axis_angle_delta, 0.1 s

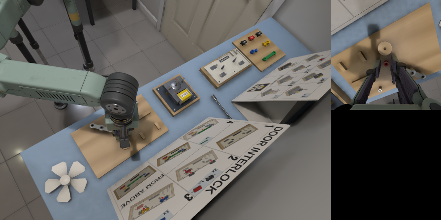R 781 146 27, 0 -1 -100, -26 -97 1, 25. Camera 979 96 642, -32 31 -90, 42 89 16

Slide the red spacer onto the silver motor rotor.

position: 0.0 0.0 0.1; rotation: 0.21 -0.26 0.94 0.1; gripper: 0.0
